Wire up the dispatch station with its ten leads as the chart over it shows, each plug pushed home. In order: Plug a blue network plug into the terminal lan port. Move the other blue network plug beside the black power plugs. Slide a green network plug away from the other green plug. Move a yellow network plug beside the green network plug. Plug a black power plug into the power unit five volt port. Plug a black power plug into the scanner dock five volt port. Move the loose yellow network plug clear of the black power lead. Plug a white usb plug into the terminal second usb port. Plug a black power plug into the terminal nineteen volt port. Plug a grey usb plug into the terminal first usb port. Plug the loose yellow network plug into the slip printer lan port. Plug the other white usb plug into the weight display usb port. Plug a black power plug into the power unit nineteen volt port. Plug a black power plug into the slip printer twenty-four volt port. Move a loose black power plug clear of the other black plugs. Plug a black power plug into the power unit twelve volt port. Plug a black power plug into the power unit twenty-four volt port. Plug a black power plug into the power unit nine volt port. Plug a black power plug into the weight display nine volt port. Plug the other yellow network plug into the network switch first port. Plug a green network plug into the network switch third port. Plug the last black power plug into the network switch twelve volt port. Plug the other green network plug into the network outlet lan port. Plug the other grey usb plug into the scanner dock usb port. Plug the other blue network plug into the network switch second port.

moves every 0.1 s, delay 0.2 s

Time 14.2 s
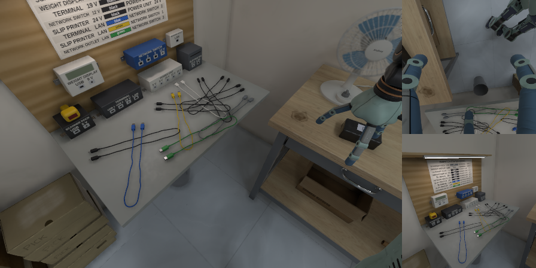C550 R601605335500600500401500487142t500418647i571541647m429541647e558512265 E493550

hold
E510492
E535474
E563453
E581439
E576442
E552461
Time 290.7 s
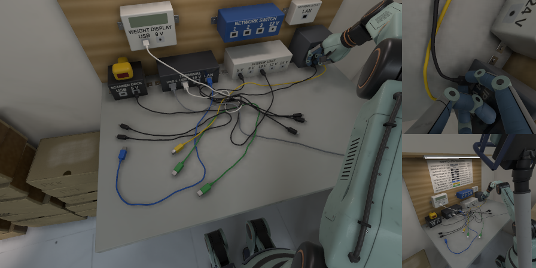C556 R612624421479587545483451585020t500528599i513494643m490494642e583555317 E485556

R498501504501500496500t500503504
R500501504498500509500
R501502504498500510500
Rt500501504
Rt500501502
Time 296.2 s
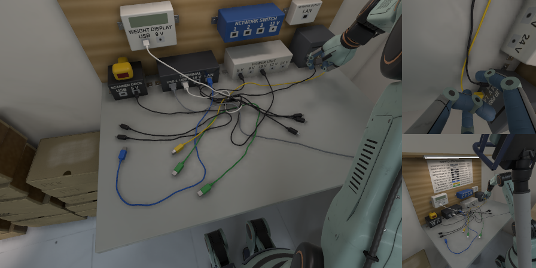C556 R607616397502594535501465594033t500529602i520509646m479509646e571532302 E485556

R476502444489528491500
R477504445490528490500m501500500
R478506448492527489500
R479507451494525488500
R484505462496519490500
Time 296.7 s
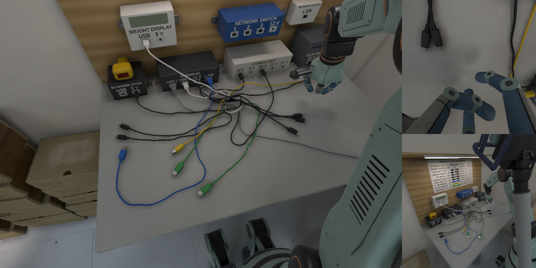C556 R596617369526596513540477589031t500529602i519510646m481510646e556518287 E485556

R489504473497514493500
R495502487498507496500
R498501496
hold
hold
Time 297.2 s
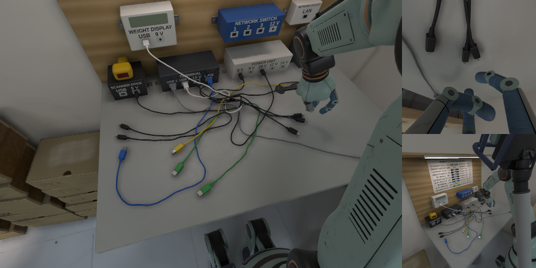C556 R589619351542591497562474574031t500529602i518510646m482510646e550515280 E485556

R499511499499501500500
R498521498
R498523499
R499518499
R499510499
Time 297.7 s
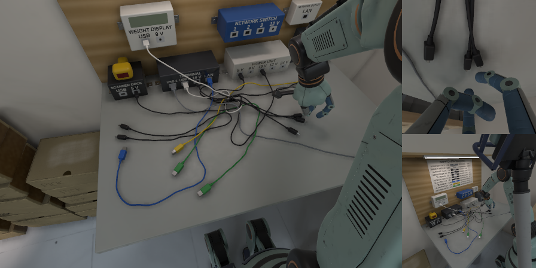C556 R588625350542591496562475574031t500529602i518510646m482510646e551516283 E485556

Ri500501500
Ri501501501
Ri502500501
Ri503499502
Ri504498501
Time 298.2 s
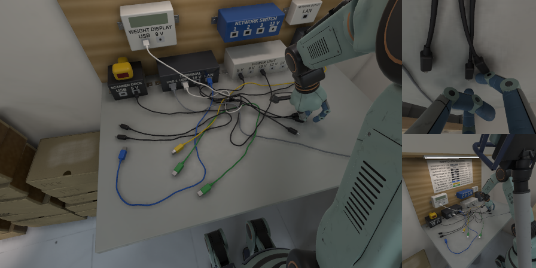C556 R588628350542591496562475574031t500529602i517511646m482510646e551517285 E485556

R500501501500501500500i505498501
R499501503i505498501
R497501510i506498501
R494501515i507499501
R491501516i507501502
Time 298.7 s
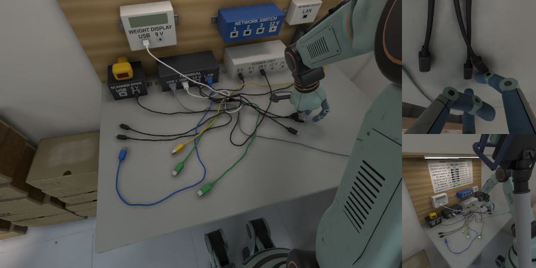C556 R588628351542591496563474573030t500529602i518509646m482510646e551518286 E485556

R490501513i507503502
R494501507i506505502
R498497503i506506503
R500487501i505506503
R500478500i501502501
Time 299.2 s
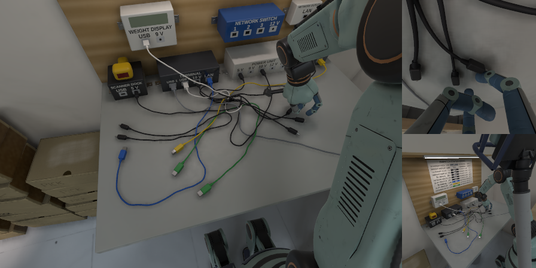C556 R584628357542591496563475573032t500529602i520511647m482510646e550520290 E485556

R500474500i496498498
R500478500i495496498
R500489500
hold
hold
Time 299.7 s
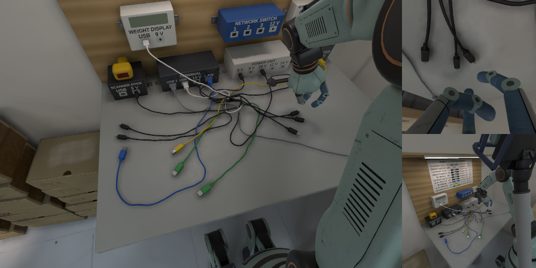C556 R584617357542591496563474573032t500529602i520512647m482510646e550517285 E485556

hold
hold
hold
hold
hold
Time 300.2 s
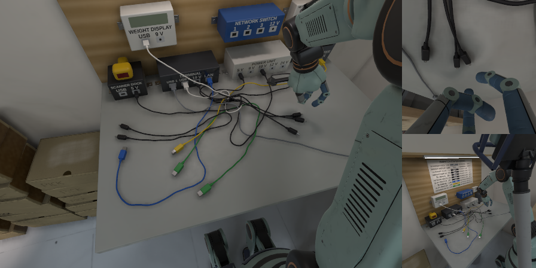C556 R584617357542591496563475573031t500529602i519511647m482510646e550517285 E485556

hold
R498500499504505499500
R495500499508511498500
R492500498513517497500
R490502498517522497500
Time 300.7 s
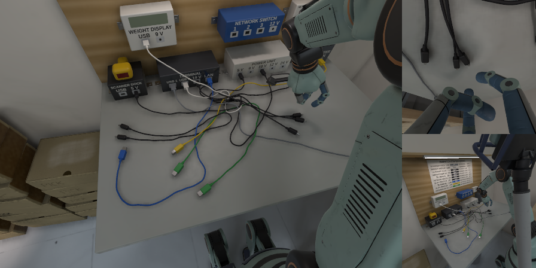C556 R584617357542591497567471569031t500529602i519511647m482510646e549517284 E485556

R490503498518524497500
R491503498518522497500
R492503498514517498500
R494503498510512499500
R497502500506507500500
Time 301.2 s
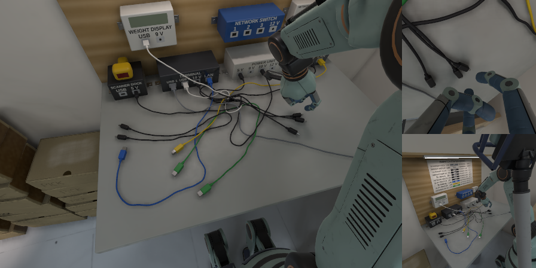C556 R579618356548588507584452527031t500529602i519511647m482510646e547515280 E485556

hold
hold
hold
R507506502
R513513504
R514517505500501501500
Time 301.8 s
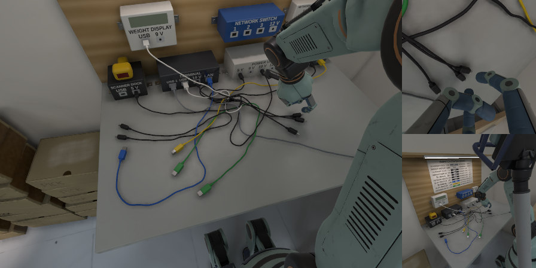C556 R578619356549587509585451516031t500529602i519511647m482510646e547515279 E485556

R511518505
R506518503
R501515500
R499509497
R498503495
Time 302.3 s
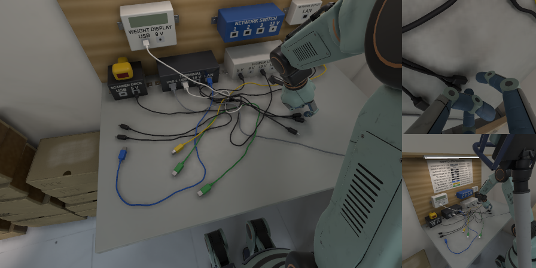C556 R583628358548587508586451515031t500529602i519511647m482510646e548518286 E485556

R497500493
R496500493m500500501
R495500495
R494500497
R492500499
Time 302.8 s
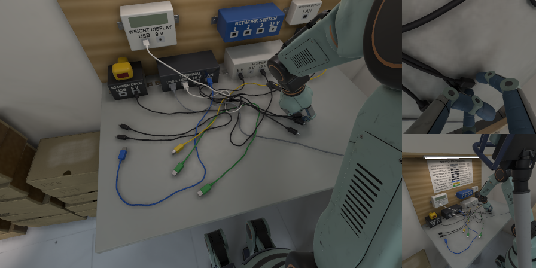C556 R582630356548587509586451515032t500529602i519511647m482510646e548517285 E485556

R491500500
R493500500
hold
hold
hold
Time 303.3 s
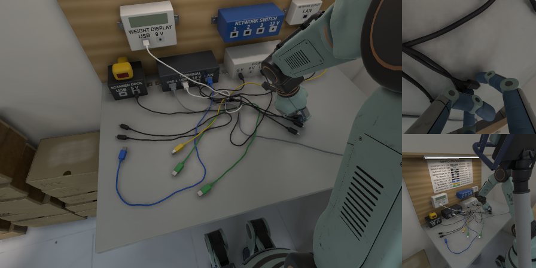C556 R578630355548587509586451515032t500529602i519511647m482511647e547517284 E485556

R501500501500503501500
R501500501499505501500
R500500500499506501500
R500500500500506501500
hold
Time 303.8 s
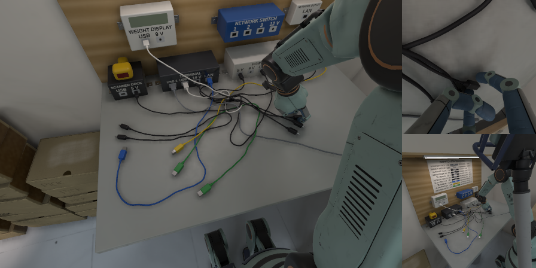C556 R578630355547588506587452512031t500529602i519511647m482511647e547518285 E485556

hold
hold
hold
Ri492495499m508495499
Ri483490493m517490493
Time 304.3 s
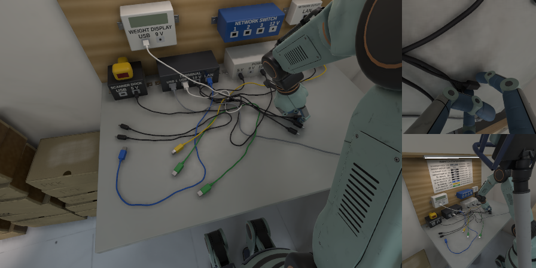C556 R578630355547588504588453508032t500529602i519511647m482511647e547518286 E485556

Ri483490493m518490492
Ri482490490m519489488
Ri480492487m521491486
Ri480494488m520493487
Ri480496489m520496488
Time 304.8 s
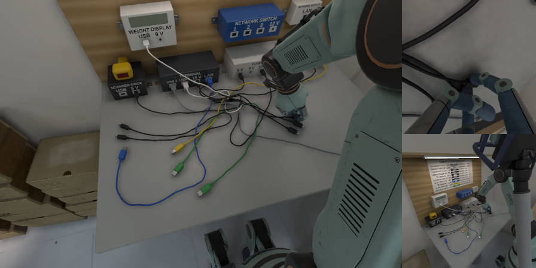C556 R578630355547588504588453508019t500529602i512503645m488503645e547518286 E485556

Rm520497489
hold
hold
R501490501
R504479504
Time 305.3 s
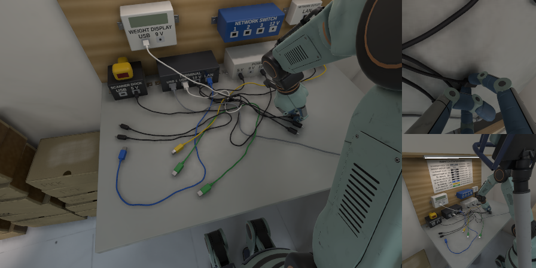C556 R578630355547588504588453508019t500529602i512501644m489501644e547518286 E485556

R514476516500498499500
R524479529499496499500
R530484538499494498500
R531489541500492498500
R530493544500489499500
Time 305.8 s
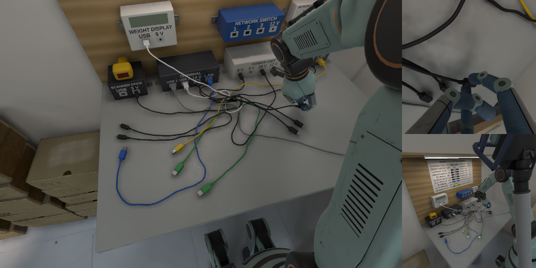C556 R584620362547588505587452511019t500529602i512501644m489501644e549518286 E485556

R528496545500485500500
R521497539499480502500
R512497530498476504500
R503497521497473505500
R498497514497472505500
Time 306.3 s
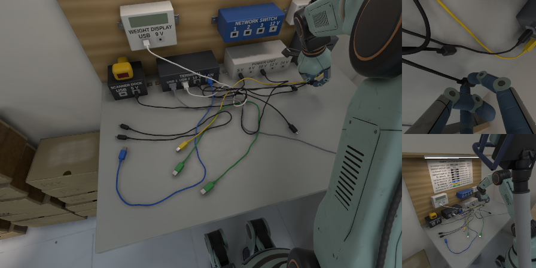C556 R599617385545588514582453532019t500529602i512499644m489499643e555526298 E485556

R496497511498472505500
R495498511499471505500
R495498510500471504500
R495499511501471503500
R495500511502471503500
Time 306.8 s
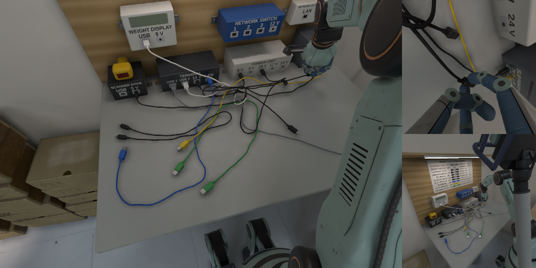C556 R598615393528592526562461568019t500529602i512500644m489498643e559526298 E485556

R494501511503471502500
R495501511505471501500
R495501511506472501500
R495502510507473500500
R495502510507476500500
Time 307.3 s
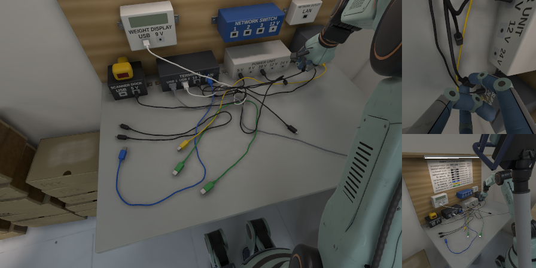C556 R594615400505592539516460590019t500529602i512501644m489497643e562527299 E485556

R496502507506482500500
R497501505505487500500
R498501503503493500500
hold
R500500500
